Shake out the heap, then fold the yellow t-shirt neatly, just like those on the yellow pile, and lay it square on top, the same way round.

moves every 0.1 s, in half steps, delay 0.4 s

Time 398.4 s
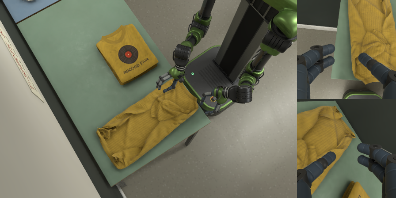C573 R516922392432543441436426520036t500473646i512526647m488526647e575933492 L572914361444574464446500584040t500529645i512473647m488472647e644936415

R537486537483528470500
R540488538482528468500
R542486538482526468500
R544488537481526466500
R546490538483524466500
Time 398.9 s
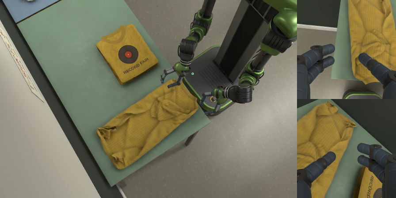C573 R522918399429549449430443543036t500473646i512526647m488526647e577934496 L572914361444574464446500584040t500529645i512473647m488472647e644936415

R548490538483524466500
R550490537485522465500
R553490538484522463500
R554490537484522463500
R556490537486520463500
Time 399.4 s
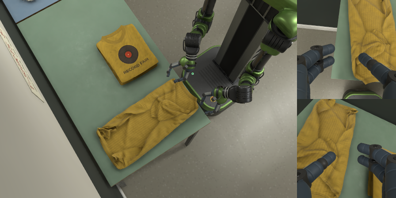C573 R531916406433559455429466562036t500473646i512526647m488526647e580935500 L572914361444574464446500584040t500529645i512473647m488472647e644936415

R556492535487518464500
R541494525490514474500
R523496515494508485500
R509498507
hold
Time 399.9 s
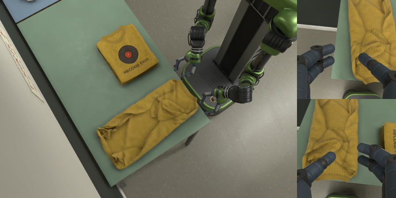C573 R542915413443571458434491574036t500473646i512526647m488526647e583936505 L572914361444574464446500584040t500529645i512473647m488472647e644936415

hold
hold
B502499501
B508496503
B517491506
B526487508
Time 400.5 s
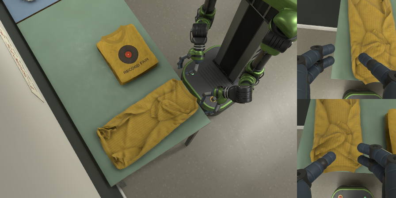C573 R546915416448574458437500578036t500473646i512526647m488526647e584937508 L572914361444574464446500584040t500529645i512473647m488472647e644936415

B534483511
B541479514
B548476516
B553474518
B556472519
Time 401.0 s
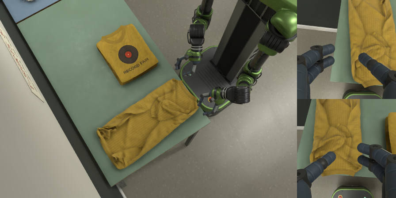C573 R541914413448574457436500577036t500473646i512526647m488526647e576937506 L567914359444574463445500584040t500529645i512473647m488472647e637936414

B558470520
B560470520
B560471520
B558471520
B555472519
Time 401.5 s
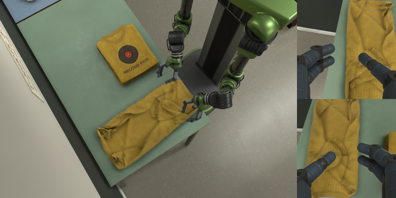C573 R515914402451574454431500572036t500473646i512526647m488526647e545937497 L545914350447574460440500580040t500529645i512473647m488472647e612936410

B551475517
B546478515
B539480514
B532483511
B524488508
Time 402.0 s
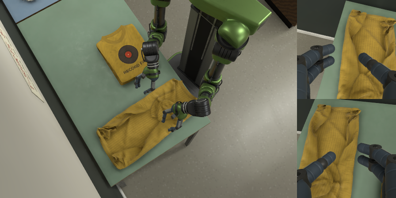C573 R485915387455574450426500567036t500473646i512526647m488526647e509937484 L519914337450575456434500575040t500529645i512473647m488472647e582936402

B515493505
B506497502
hold
hold
hold
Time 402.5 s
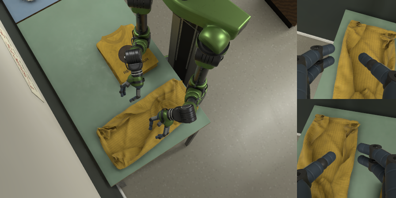C573 R468915377458574448423500563036t500473646i512526647m488526647e487937475 L504914328452575454430500572040t500529645i512473647m488472647e564936396

hold
R496500500
hold
hold
hold
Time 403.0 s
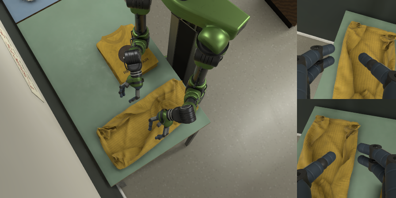C573 R468914376458574448422500563036t500473646i512526647m488526647e485937474 L504914328452574453430500572040t500529645i512473647m488472647e563936396

hold
hold
hold
R490520472504500499500t500502500i500499500m500498500
R479540444507500497500t500506498i500496499m500495499
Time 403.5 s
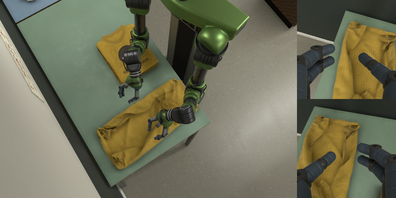C573 R467914376458574448422500563036t500473646i512526647m488526647e485937474 L503914328452574453430500572040t500529645i512473647m488472647e562936396

R469558422509500495500t500502500i500498500m500498500
R463566418509500495500
R461568418509502495500t500498501
R459568424509502495500
R458568428510502492500
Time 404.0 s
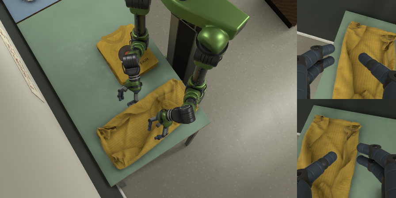C573 R465918371458576450422499563031t500476645i512524646m488523646e485936471 L503914328452574453430500572040t500529645i512473647m488472647e562936396

R455568431510502492500
R452568435509504490500
R451568437507504491500
R449568444507504491500
R451566448507504491500
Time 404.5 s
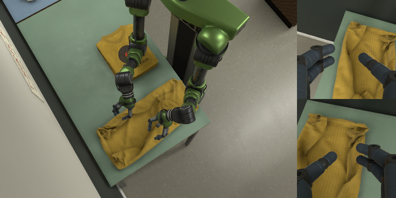C573 R457932354461581456423498564032t500475646i512524646m488524647e482934462 L503914328452574453430500572040t500529645i512473647m488472647e562936396

R448566453507506491500
R448566458507506491500
R446566463507506491500
R450562468507506491500
R464544479
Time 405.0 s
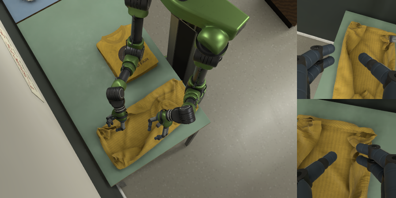C573 R447947342466586462425499566032t500475646i512524646m488524647e477931452 L503914328452574453430500572040t500529645i512473647m488472647e563936396

R481524490502504495500
hold
hold
R499498503500500500500
hold
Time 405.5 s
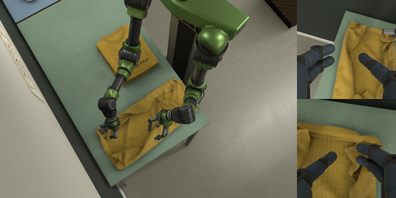C573 R437959335469590468427500569032t500475646i512524646m488524647e472927444 L503914328452574453430500572040t500529645i512473647m488472647e563936396

R499506503502500499500
R499518503506502493500
R498528501511504489500
R498534501514506486500
R498536501514506486500
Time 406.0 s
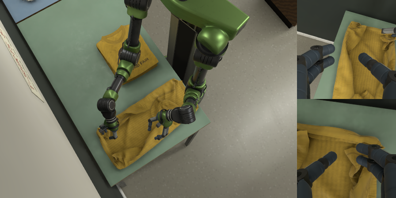C573 R437959334470590469428500569032t500475646i512524646m488524647e471927444 L503914328452574453430500572040t500529645i512473647m488472647e563936396

R498538501514506486500
R498536501512506487500
R499532503511504489500
R499528503507504491500
R499524503506502493500
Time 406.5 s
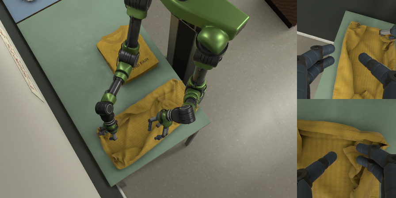C573 R436966335476594477430500572032t500475646i512524646m488524647e469925440 L503914328452574453430500572040t500529645i512473647m488472647e563936396

R499524503504502494500
R500526504504502494500
R500520504504502494500
R501512502
hold
